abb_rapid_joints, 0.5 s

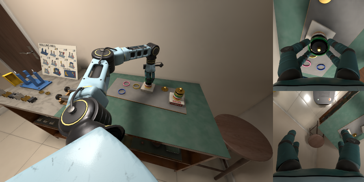R joints 159 17 -124 69 152 -110 -47, 395 -114 471, 0 0 -100, 0 100 0, 112, tips 19 -66 131, 19 66 131, -19 66 131, -19 -66 131. L joints 104 64 -109 69 98 -87 63, 522 475 113, 0 0 -100, -52 -86 0, 42, tips 19 29 130, 19 -29 130, -19 -28 131, -19 30 131. Torso joints 711. Base. Head 54 44. Camera 102 68 535, 43 58 -69, 80 -59 0
T_ROB_R: MoveAbsJ [159.4,17.0,-124.1,69.3,151.7,-110.0,-47.3], vmax, fine, tool0;
T_ROB_R: g_MoveTo 111.7;
T_ROB_R: Set_thumb [18.6,-65.8,131.2];
T_ROB_R: Set_index [18.6,65.7,131.2];
T_ROB_R: Set_middle [-18.6,65.7,131.2];
T_ROB_R: Set_ring [-18.6,-65.7,131.2];
T_ROB_L: MoveAbsJ [104.5,63.6,-108.7,69.2,98.1,-86.8,63.2], vmax, fine, tool0;
T_ROB_L: g_MoveTo 42.3;
T_ROB_L: Set_thumb [19.4,29.4,130.3];
T_ROB_L: Set_index [18.6,-29.0,130.4];
T_ROB_L: Set_middle [-18.6,-27.8,130.6];
T_ROB_L: Set_ring [-18.6,29.6,130.5];
Set_torso [711.0];
Set_base [0.0,0.0,0.0];
Set_head [53.6,43.6];

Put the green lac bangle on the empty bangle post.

T_ROB_L: MoveAbsJ [101.3,63.9,-108.8,69.7,97.8,-83.3,63.4], vmax, fine, tool0;
T_ROB_L: g_MoveTo 27.5;
T_ROB_L: Set_thumb [19.0,20.7,128.6];
T_ROB_L: Set_index [18.6,-13.7,126.8];
T_ROB_L: Set_middle [-18.6,-14.2,126.8];
T_ROB_L: Set_ring [-18.6,14.4,126.9];
